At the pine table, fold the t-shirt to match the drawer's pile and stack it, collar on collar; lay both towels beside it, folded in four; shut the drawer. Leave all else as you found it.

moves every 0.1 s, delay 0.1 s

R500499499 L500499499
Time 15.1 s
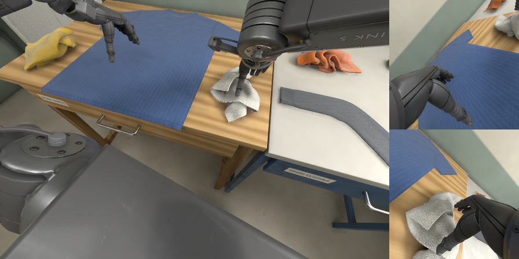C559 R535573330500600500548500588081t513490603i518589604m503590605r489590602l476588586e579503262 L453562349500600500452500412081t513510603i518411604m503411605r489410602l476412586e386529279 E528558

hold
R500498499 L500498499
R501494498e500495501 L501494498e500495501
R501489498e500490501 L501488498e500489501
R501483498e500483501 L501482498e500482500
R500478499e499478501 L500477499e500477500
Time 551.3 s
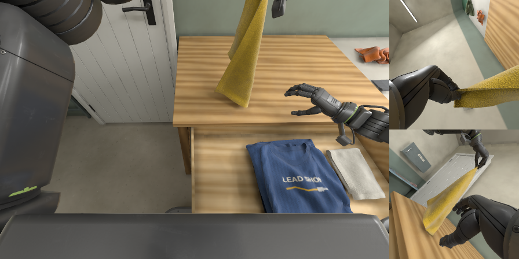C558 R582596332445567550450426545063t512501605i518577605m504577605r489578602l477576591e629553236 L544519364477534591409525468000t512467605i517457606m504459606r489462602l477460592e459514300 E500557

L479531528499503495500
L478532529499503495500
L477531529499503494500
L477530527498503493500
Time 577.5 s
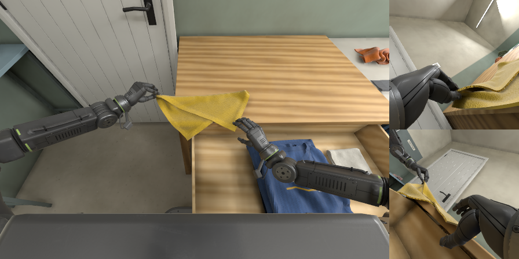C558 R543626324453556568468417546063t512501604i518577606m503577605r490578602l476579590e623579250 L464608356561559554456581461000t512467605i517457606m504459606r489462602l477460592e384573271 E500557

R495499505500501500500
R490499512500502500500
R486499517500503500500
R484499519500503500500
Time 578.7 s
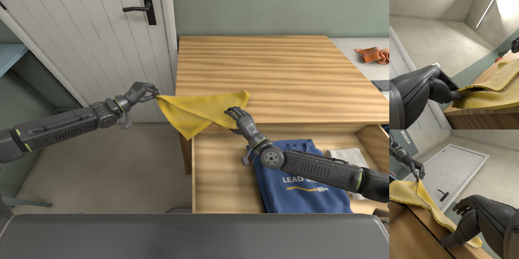C558 R536621334457556570470417548063t512501604i518577606m503577605r490578602l476579590e619585255 L464608356561558554456581461000t512467605i517457606m504459606r489462602l477460592e384573271 E500557

hold
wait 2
Rt500504500i500499499m500497500r500497500l500498501
R501500498t500506500i500497499m500495500r500495500l500496501
R501501498t500506500i500496500m500495500r500495500
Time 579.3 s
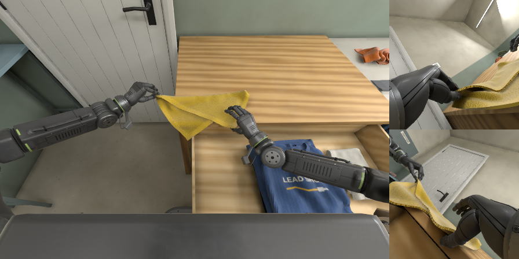C558 R536620334457556570470417548061t512503604i518576605m503576605r490576602l476578591e619584255 L464608356561558554456581461000t512467605i517457606m504459606r489462602l477460592e384573271 E500557

R501501498t500506500i500494500m500495500r500495500l500495501
R501501498t500505500i500494500m500495500r500495500l500494500
R501501497t500505500i500495500m500495500r500495500l500494500
R502501497t500505500i500495500m500495500r500495500l500495500
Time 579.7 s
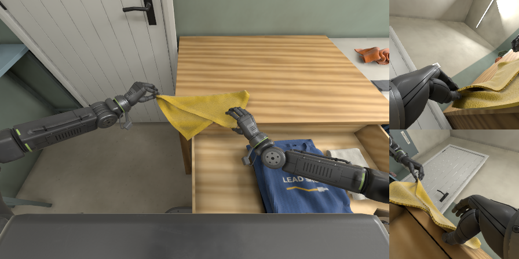C558 R536621333457556570470417548047t512510604i518570605m503569605r490570602l477571592e619584255 L464608356561558554456581461000t512467605i517457606m504459606r489462602l477460592e384573271 E500557

Ri500495500m500495500r500495500l500494500
R501501498t500504500i500495500m500495500r500495500l500494500
R501501498t500504500i500495500m500495500r500495500l500495500
R501501497t500504500i500495500m500495500r500495500l500494500
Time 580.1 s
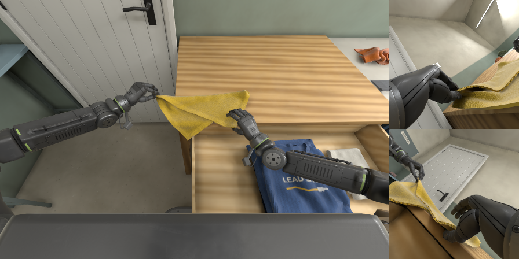C558 R536621333457556570470417548036t513515604i518564605m503563605r490564602l477563592e620584255 L464608356561558554456581461000t512467605i517457606m504459606r489462602l477460592e384573271 E500557

Rt500504500i500495500m500495500r500495500l500494500
R501501497t500504500i500496500m500495500r500495500l500495500
Rt500504500i500496500m500495500r500495500l500495500
R502501498t500504500i500496500m500495500r500495500l501495500
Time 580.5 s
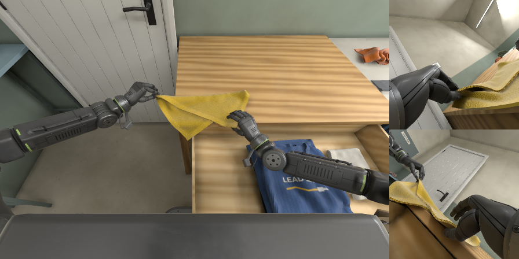C558 R537622332457556570470417548026t513519604i518558605m503557605r490558602l476557592e620584254 L464608356561558554456581461000t512467605i517457606m504459606r489462602l477460592e384573271 E500557

Rt500504500i500496500m500495500r500495500l501495500
R501501498t500504500i500496500m500495500r500495500l500495500
R501501497t500504500i500495500m500495500r500495500l500495500
R501501497t500504500i500495500m500495500r500495500l500495500
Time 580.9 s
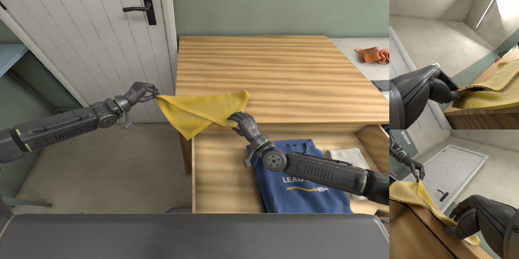C558 R537622332457556570470417548016t513524604i518553605m503551605r490552602l477551592e620584254 L464608356561558554456581461000t512467605i517457606m504459606r489462602l477460592e384573271 E500557

R501501497t500505500i500495500m500495500r500495500l500495500
R501501498t500505500i500495500m500495500r500495500l500495500
R501501498t500505500i500495500m500495500r500495500l500495500
Rt500505500i500495500m500494500r500495500l500495500
